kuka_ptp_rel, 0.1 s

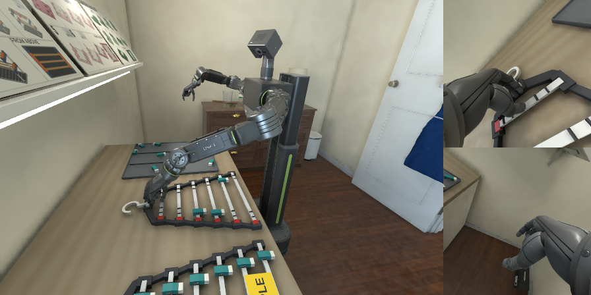R joints 144 93 -129 124 70 -78 48, 437 -405 223, 1 0 -100, 96 -26 0, 36, tips 13 6 105, 12 72 106, 5 36 62, -8 34 56, -18 33 50. L joints 93 61 -119 77 80 -30 28, 599 424 29, 0 0 -100, -100 -4 0, 18, tips 11 -25 103, 20 -55 106, 5 -55 105, -8 -34 55, -18 -33 50. Torso joints 690. Base. Camera 500 1042 523, -19 -89 -42, -98 20 4

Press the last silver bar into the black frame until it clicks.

R: PTP_REL {A1 0.07, A2 0.18, A3 0.09, A4 0.03, A5 0.03, A6 -0.11, A7 -0.15}
R: GRIP(36.0)
L: PTP_REL {A1 1.46, A2 0.26, A3 -0.97, A4 0.90, A5 -0.10, A6 -0.45, A7 0.53}
L: GRIP(19.0)
